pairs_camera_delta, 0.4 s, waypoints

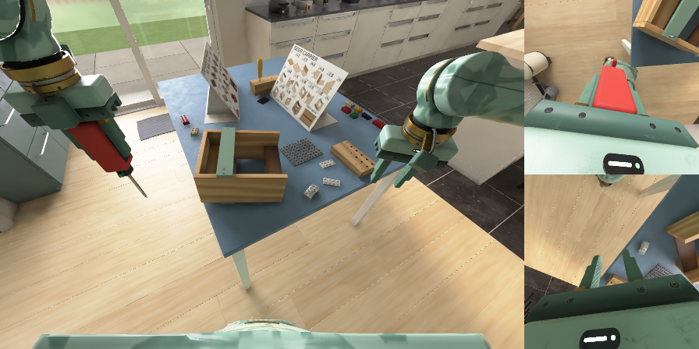R 277 10 437, 0 64 77, -96 -21 18, 38. L -279 -44 358, 2 66 75, 98 -14 10, 42. Base. Head 0 50. Camera 635, 0 -64 -77

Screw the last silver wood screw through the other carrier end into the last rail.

R: position x=-54 y=-11 z=+25 rotation rx=-1.3 ry=+3.6 rz=+14.0 grip=+7 | L: position x=+0 y=-1 z=-1 grip=-10 | base forward=+0 left=+0 turn_left=+0.0
